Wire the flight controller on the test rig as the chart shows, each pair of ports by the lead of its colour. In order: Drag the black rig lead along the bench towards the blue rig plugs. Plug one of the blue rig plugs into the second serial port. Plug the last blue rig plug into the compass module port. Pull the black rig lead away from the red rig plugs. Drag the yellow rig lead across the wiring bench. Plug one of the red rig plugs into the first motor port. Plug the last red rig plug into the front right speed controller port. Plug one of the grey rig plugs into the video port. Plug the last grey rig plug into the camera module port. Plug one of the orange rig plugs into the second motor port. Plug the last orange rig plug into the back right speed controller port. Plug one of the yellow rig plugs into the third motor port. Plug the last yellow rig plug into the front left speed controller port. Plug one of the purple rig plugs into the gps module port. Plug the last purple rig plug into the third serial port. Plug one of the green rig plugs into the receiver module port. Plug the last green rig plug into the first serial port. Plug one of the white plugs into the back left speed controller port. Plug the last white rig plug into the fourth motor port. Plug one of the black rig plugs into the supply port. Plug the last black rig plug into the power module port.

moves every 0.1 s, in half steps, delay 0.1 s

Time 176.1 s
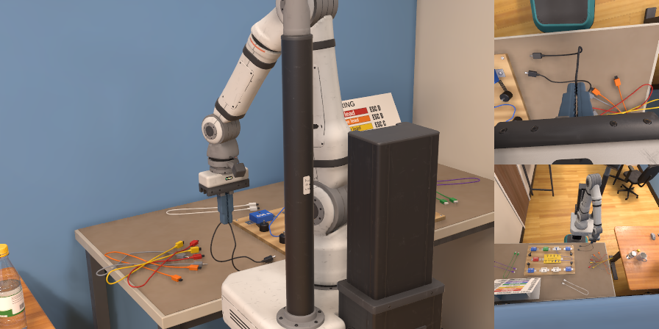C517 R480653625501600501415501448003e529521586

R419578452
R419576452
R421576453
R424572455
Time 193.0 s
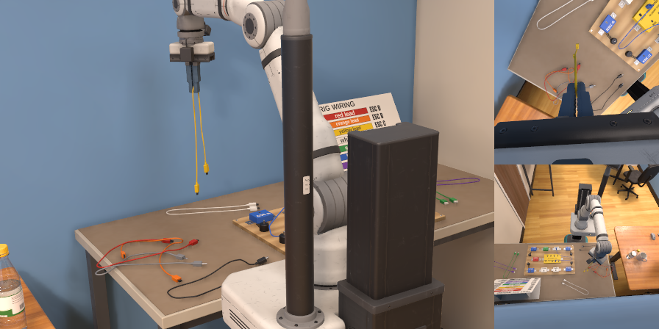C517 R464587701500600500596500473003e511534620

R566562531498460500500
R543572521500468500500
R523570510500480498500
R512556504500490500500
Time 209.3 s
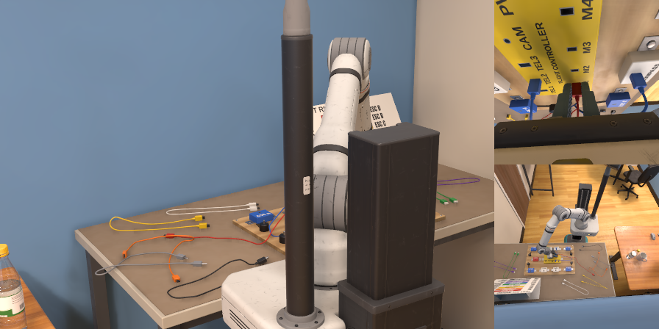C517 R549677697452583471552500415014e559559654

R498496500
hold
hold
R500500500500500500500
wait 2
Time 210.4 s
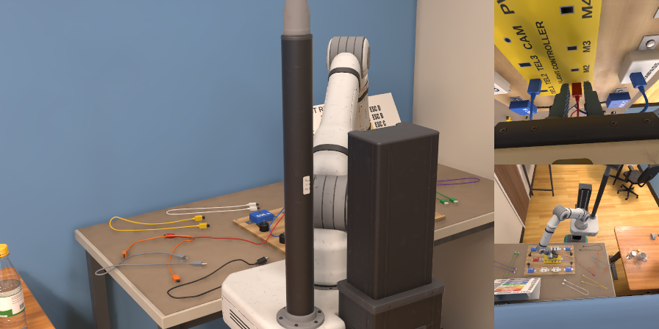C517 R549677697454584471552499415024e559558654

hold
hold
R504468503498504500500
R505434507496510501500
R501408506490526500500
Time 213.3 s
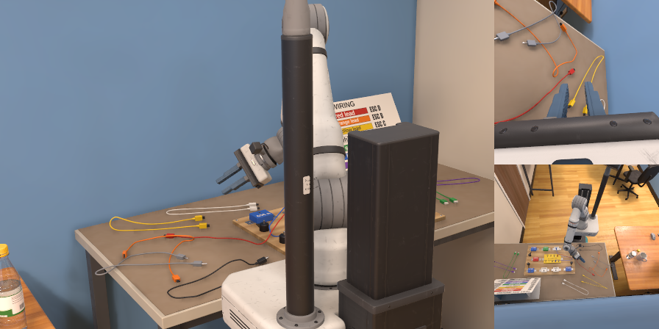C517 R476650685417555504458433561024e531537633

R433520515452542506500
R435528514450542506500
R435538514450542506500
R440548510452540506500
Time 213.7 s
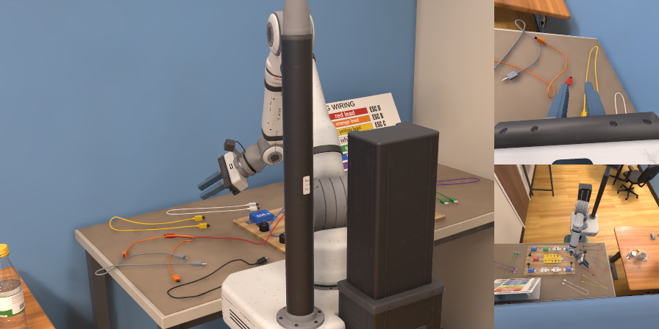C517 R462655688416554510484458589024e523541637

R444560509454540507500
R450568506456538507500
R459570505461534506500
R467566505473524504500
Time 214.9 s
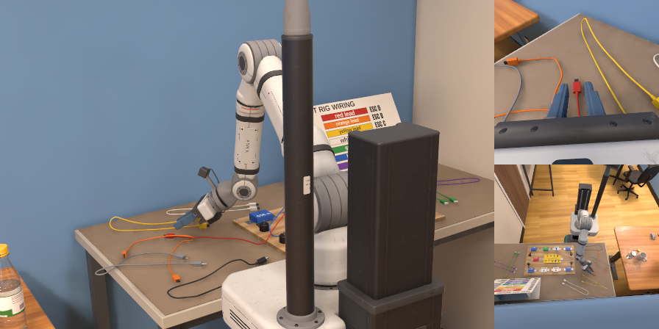C517 R445679691418555518521500598024e506558650

R475532504
R483524503
R491516503
R498508500
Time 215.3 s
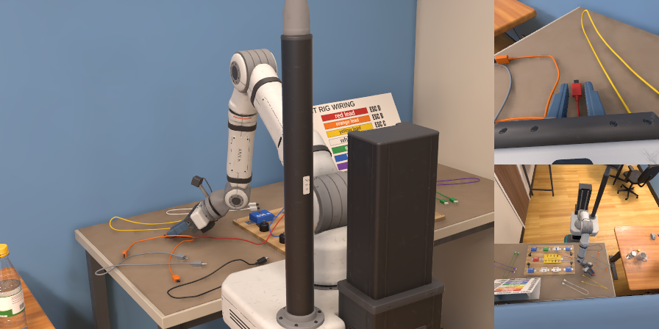C517 R440685692418555518521500598024e502564653

R500502500
hold
R500500500
R500500498500500500476
hold
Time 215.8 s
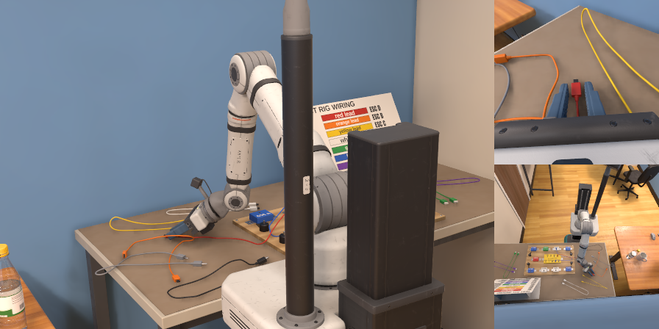C517 R440686692418555518521500598024e501565653

hold
hold
hold
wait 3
R504468501502498500500
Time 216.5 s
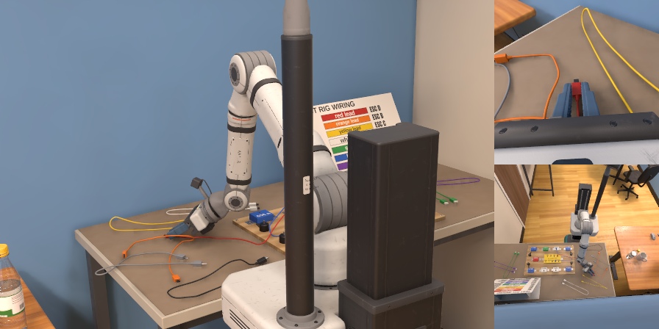C517 R440686691418555518521500598014e501565653

R512436502506496499500
R526410502520486501500
R540406502532476503500
R560410508542470503500
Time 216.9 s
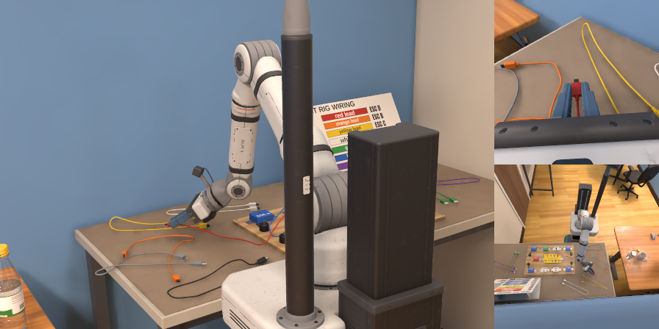C517 R443675692417554518517494598014e506557648

R578416509548468502500
R588430510552466502500
R593446511552466502500
R595462511553466500500
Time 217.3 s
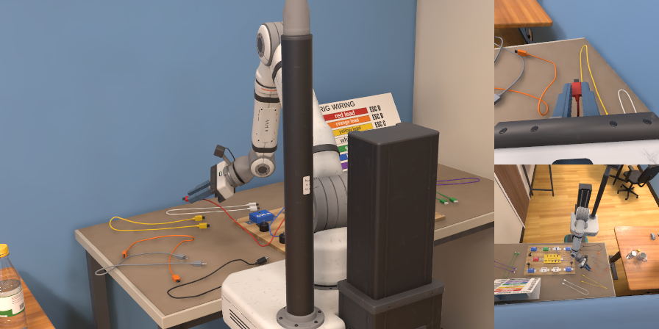C517 R457658694413547515496462592014e520547643

R595470511553468500500
R593478511553468498500
R591484513553468498500
R591488513555466497500
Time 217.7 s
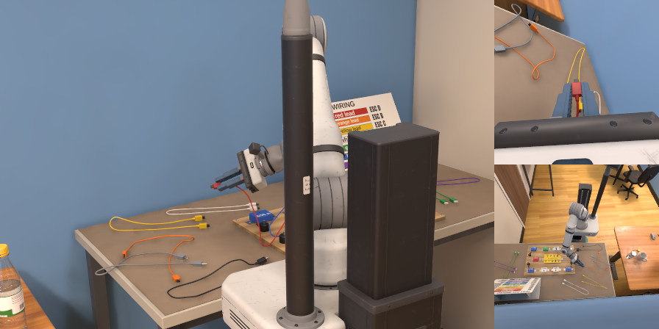C517 R477651696410542511476431568014e533545643

R589492512555466497500
R589494510553468496500
R588496510553468496500
R588496510553468496500
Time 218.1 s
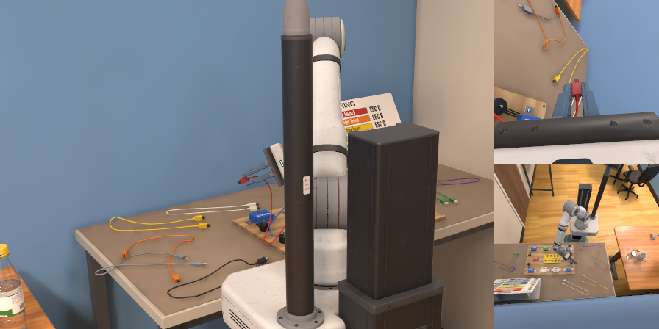C517 R496649698409541506462412529014e544546644

R587498512552466494500
R587500512552466492500
R589500512552466492500
R589498510552466494500
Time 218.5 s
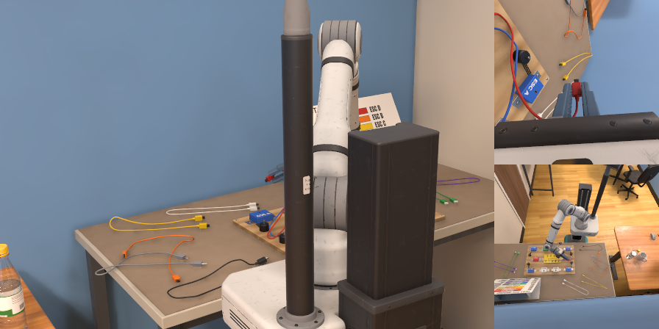C517 R514648701410544500457411485014e554548645

R591500511550464492500
R591500511550462492500
R591500511550462490500
R595500513548462490500
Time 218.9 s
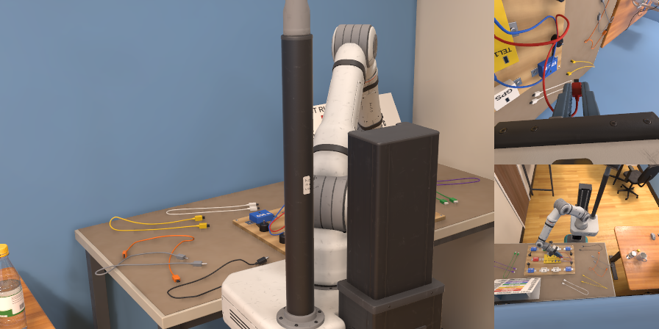C517 R533648703413550494462427444014e562551646

R599500514546460489500
R603500513544458489500
R605502513542456489500
R609502514541456486500
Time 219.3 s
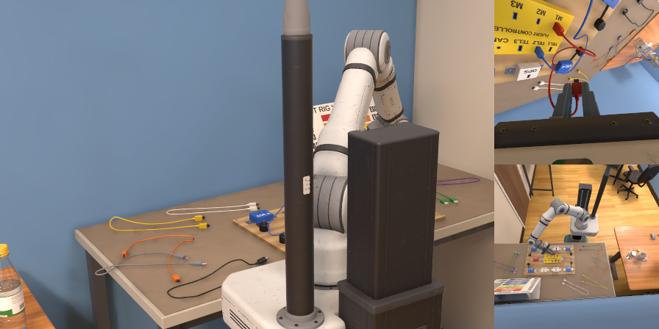C517 R554648705420559488479453414014e569555646

R615504515539454486500
R619506515536454488500
R623512516532454487500
R623516518528456488500
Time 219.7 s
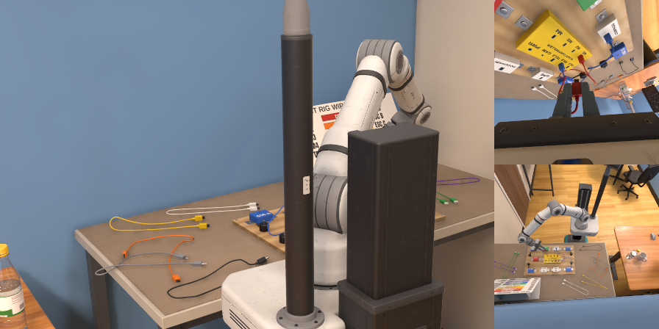C517 R578649708431570482506481402014e577561648

R621522518524458488500
R617536515518462489500
R605548513514466490500
R581562511511470492500
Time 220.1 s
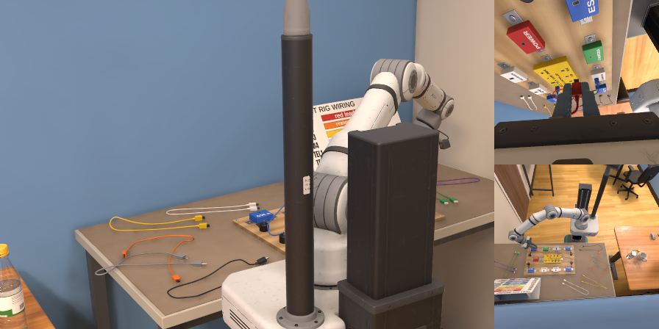C517 R603654711444579476535496406014e587575652

R555570509509476493500
R530570505505486497500
R514562502502492498500
R504536501
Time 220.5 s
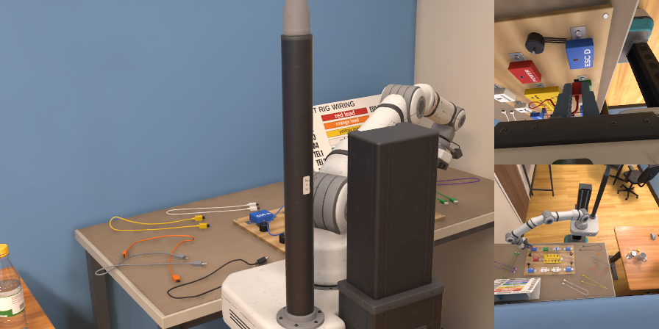C517 R616667713452583472550500414014e592590656

R500512502
R500500502
hold
hold
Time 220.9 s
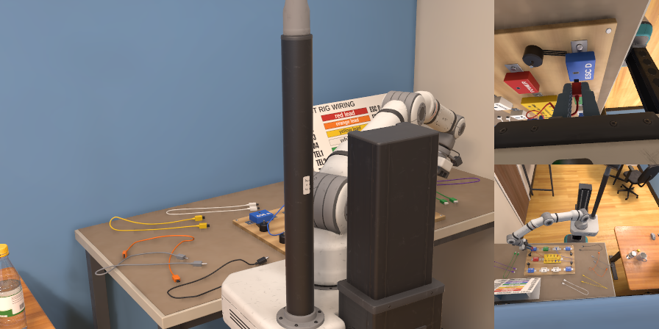C517 R616672713453584472552500415014e593593657

R500506500500500498500
R500514500
R498518500
R498518500
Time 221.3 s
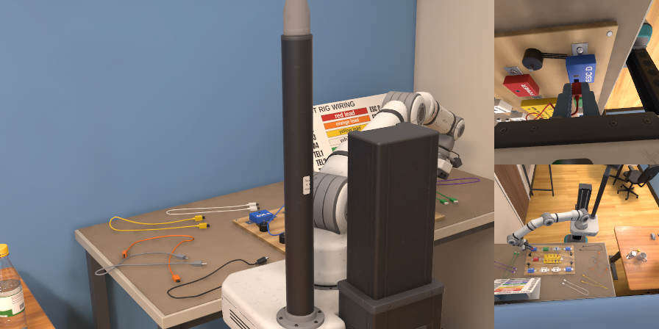C517 R616674713454584472552500414014e593594657

R500518500
R500520500
R500524500
R500526500
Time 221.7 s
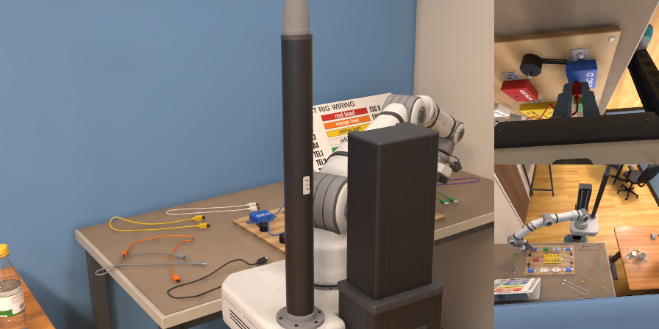C517 R616677713453584472552500415014e593596658

R500520502
hold
R500510502
R500500502
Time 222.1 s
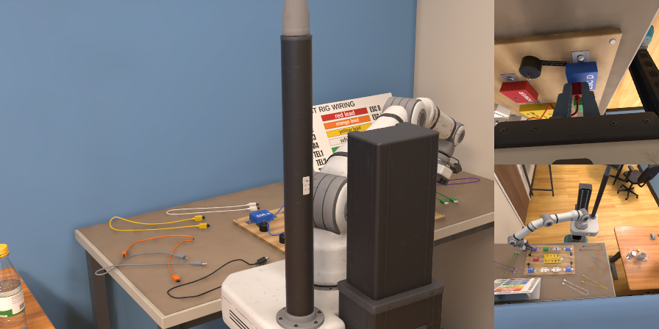C517 R616678713453583472552500415014e593597658

R500498500
hold
hold
hold
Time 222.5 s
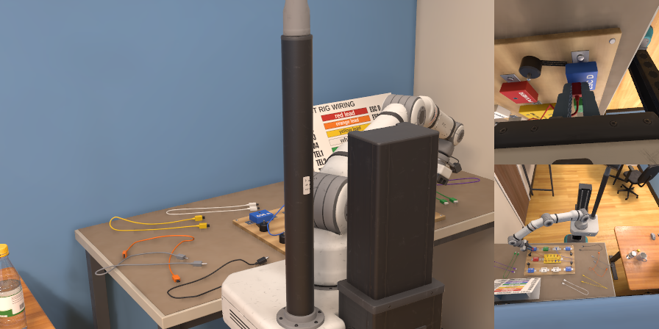C517 R616677713454584472552500415014e593596658

hold
R500496502
hold
hold
R500500500
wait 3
R500500500500500500510
hold
hold
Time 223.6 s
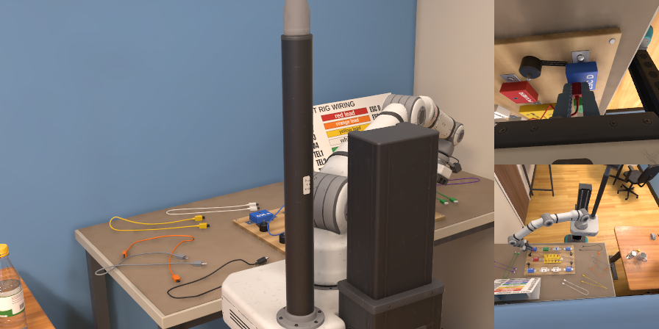C517 R616677713454584472552500415014e593596658

hold
hold
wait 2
R504466503498500500500
R504434503496500497500
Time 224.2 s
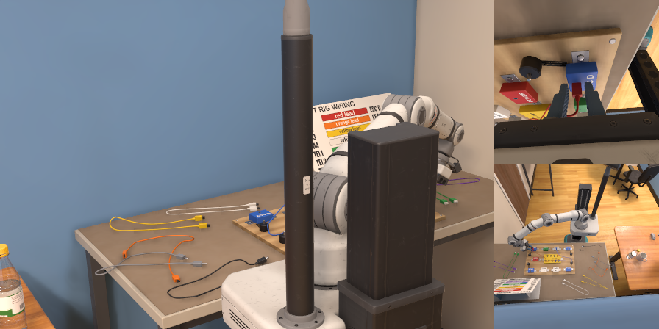C517 R616677713454584471552500415024e593596658

R490410498491502492500
R467408489484502489500
R437416478480502487500
R412434466476502484500
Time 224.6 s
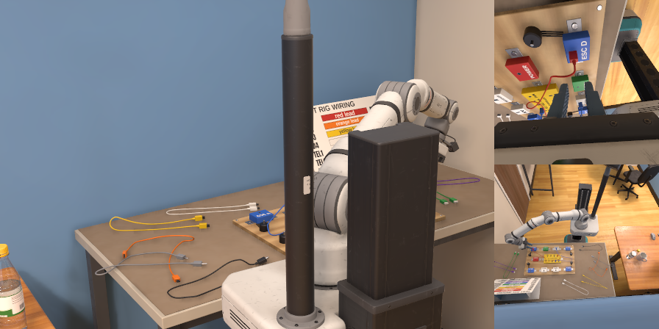C517 R613659712458584465551490414024e589587657

R396452457475504480500
R390468454475502478500
R386480453476502474500
R386488453478502472500
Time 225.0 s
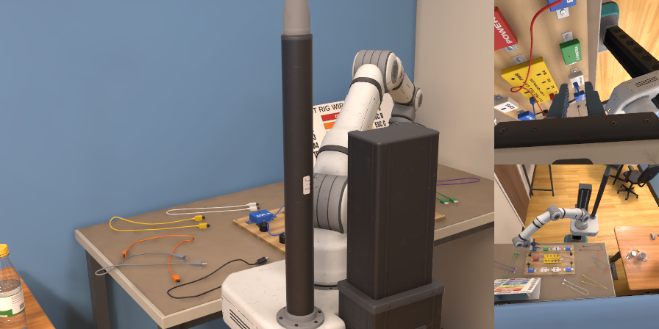C517 R591650703469582452546468417024e575567654

R388492453481502469500
R388494453481502467500
R388494453484502463500
R390496456486500461500
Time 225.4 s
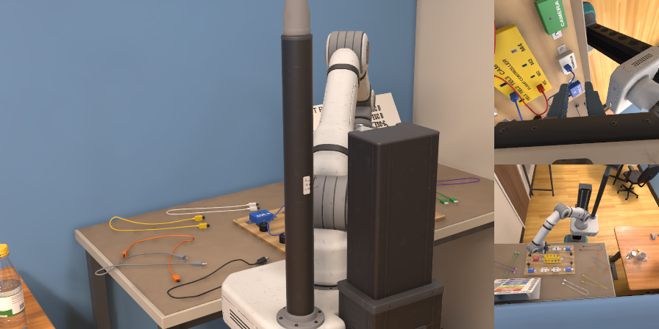C517 R568649694487579440534447422024e557555651

R390498456490500460500
R390500456493500458500
R390500456497498457500
R392500456501498458500
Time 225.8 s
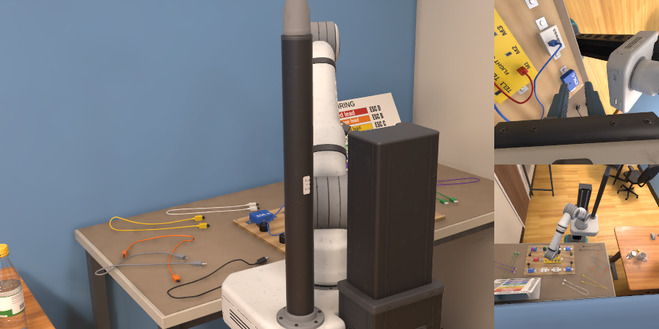C517 R544648684511575435517434427024e540549647

R392500456505498458500
R392500456509496457500
R392500456513496458500
R392500456517496460500
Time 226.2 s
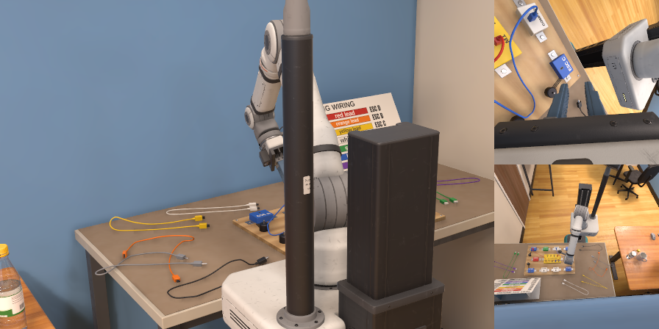C517 R522648675536571439498435424024e522546643

R392502454518494462500
R392504456520494465500
R390508456524494467500
R392510456527492468500
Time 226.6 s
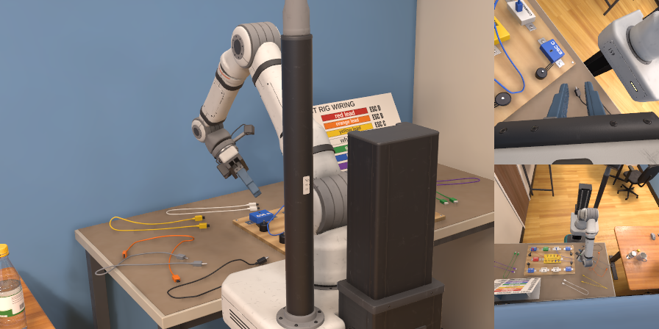C517 R499649666557565450486448416024e504547637

R392514454529492470500
R390518454529492474500
R394526456528492478500
R395536459530492480500
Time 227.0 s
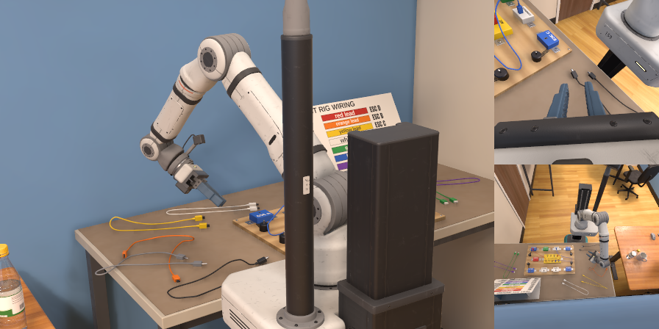C517 R476652657573560467483470406024e486552629

R403552460529492484500
R415564462527492486500
R440572470522492489500
R465576480519494493500
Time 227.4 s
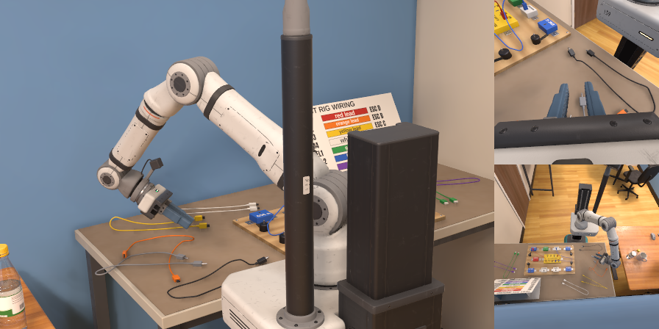C517 R457664649582556484486492401024e468564623

R490570488513496496500
R503560492506498499500
R507536497
hold
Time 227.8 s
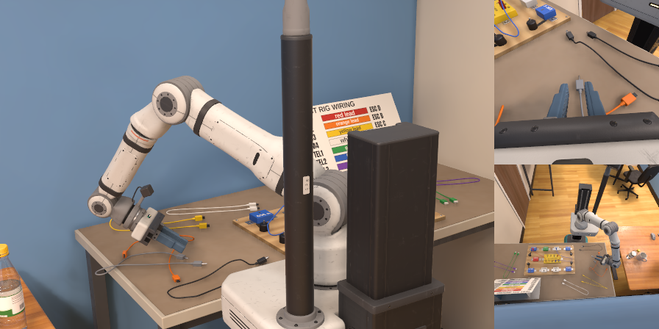C517 R455677646584554490489500401024e460574621

hold
hold
R521508495503500519497
R542516493504498537500
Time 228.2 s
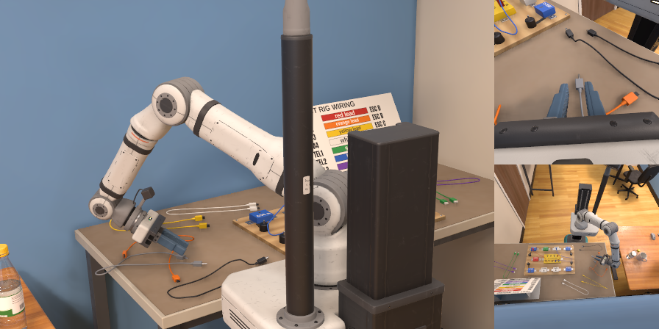C517 R455678646583555490489500401024e460575621

R554516491504498547500
R552516492504500549500
R548516492504500549500
R548514492504500547500
